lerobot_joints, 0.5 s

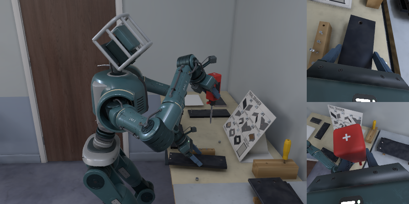R joints 103 65 -60 121 98 -80 27, 429 -191 454, 58 42 -70, 58 -81 0, 42. L joints 72 9 -111 108 -160 83 107, 424 -42 52, 69 -11 -71, -16 -99 1, 95. Torso joints 380. Base. Camera 170 -1230 829, 2 93 -36, 100 -2 -1
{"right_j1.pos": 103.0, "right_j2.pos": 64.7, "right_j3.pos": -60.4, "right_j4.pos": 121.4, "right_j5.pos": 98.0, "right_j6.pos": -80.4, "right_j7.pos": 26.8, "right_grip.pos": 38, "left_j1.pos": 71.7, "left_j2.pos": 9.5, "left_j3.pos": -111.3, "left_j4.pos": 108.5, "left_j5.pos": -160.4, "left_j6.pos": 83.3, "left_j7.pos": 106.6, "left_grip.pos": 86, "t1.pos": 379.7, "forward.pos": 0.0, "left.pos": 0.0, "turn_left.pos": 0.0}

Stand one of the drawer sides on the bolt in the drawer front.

{"right_j1.pos": 103.0, "right_j2.pos": 64.8, "right_j3.pos": -60.3, "right_j4.pos": 121.5, "right_j5.pos": 98.0, "right_j6.pos": -80.3, "right_j7.pos": 26.9, "right_grip.pos": 29, "left_j1.pos": 75.9, "left_j2.pos": 10.3, "left_j3.pos": -108.0, "left_j4.pos": 112.9, "left_j5.pos": -155.8, "left_j6.pos": 86.5, "left_j7.pos": 105.2, "left_grip.pos": 77, "t1.pos": 380.5, "forward.pos": 0.0, "left.pos": 0.1, "turn_left.pos": 0.0}
